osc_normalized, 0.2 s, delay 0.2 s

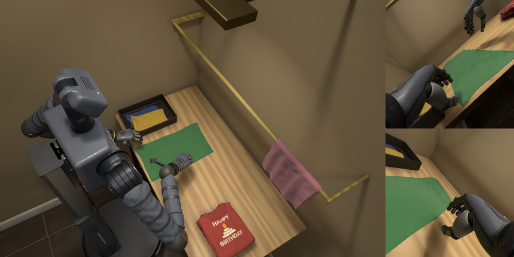R 418 -105 902, 26 9 -96, 91 32 28, 41, tips 14 19 124, 21 75 125, 4 74 125, -13 75 122, -27 77 109. L 297 173 862, 40 -17 -90, -82 36 -44, 39, tips 15 -20 124, 21 -74 125, 4 -74 125, -12 -75 121, -28 -76 110. Base. Camera -45 -696 2248, 39 44 -81, 79 -61 4

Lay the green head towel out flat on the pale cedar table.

[-0.165, 0.094, -0.025, 0.003, -0.011, -0.058, 0.07, -0.005, -0.007, 0.000, 0.000, 0.006, 0.000, 0.000, 0.000, 0.000, 0.000, 0.000, 0.000, 0.000, 0.010, 0.000, -0.003, 0.001, -0.008, 0.018, 0.019, 0.000, 0.10, 0.000, 0.007, 0.000, 0.000, -0.007, 0.000, 0.000, -0.007, 0.000, 0.000, -0.007, 0.000, 0.000, -0.012, 0.000, 0.000, 0.000, 0.000]
